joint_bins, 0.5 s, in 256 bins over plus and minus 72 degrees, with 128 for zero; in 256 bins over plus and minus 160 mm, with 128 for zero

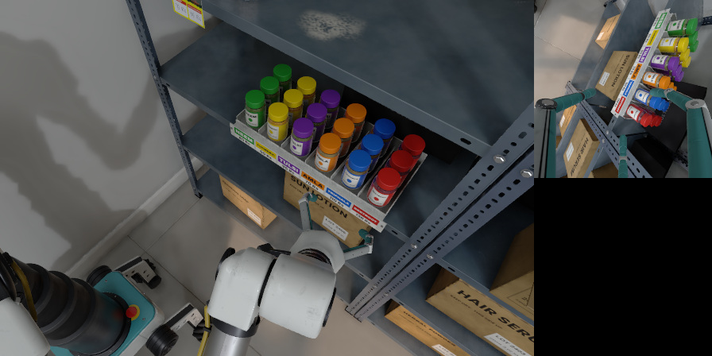R joints -18 45 35 139 61 -81 18, 476 -436 924, 65 17 -74, 76 -6 65, 117, tips 0 -65 200, 56 33 200, -56 32 200. Torso joints 316. Base. Camera 182 -520 1573, 40 33 -85, 63 -77 0

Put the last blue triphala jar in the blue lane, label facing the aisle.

127 127 130 129 129 128 127 255 128 108 128 146 137 128 110 138 128 128 128 128 128
